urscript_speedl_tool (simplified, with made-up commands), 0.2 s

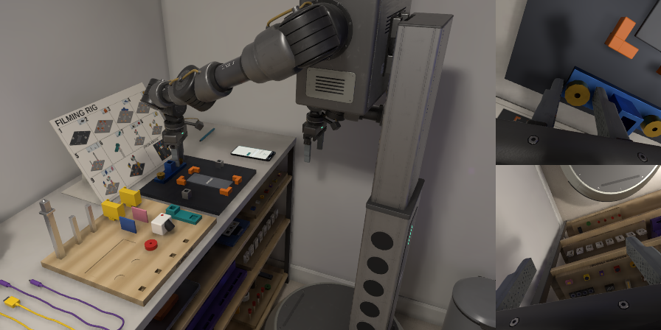R 234 677 1334, 0 100 0, -51 0 -86, 110. L -260 662 1260, 0 100 0, -18 0 -98, 37. Base. Camera 703, -1 48 88, 100 2 0

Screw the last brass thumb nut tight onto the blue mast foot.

right: speedl(in_tool([0.000, 0.000, 0.000, 0.00, 0.00, 0.00]), a=5)
right: rq_move(0)
left: speedl(in_tool([0.000, 0.000, 0.000, 0.02, -0.04, 0.94]), a=5)
left: rq_move(255)
set_base([0.000, 0.000, 0.00])
